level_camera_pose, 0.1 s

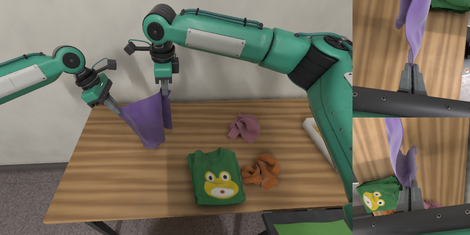R -37 342 457, 0 100 8, -5 -8 100, 2. L -210 411 435, 41 91 -1, 0 -1 -100, 2. Base. Head -3 46. Camera 1433, 0 72 70, 100 0 0
R491586364500600508495492600002 L448603359541591499500499400002 B500500500 E500500

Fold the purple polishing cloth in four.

R491587364500600508495492600001 L446600360530595501503500400000
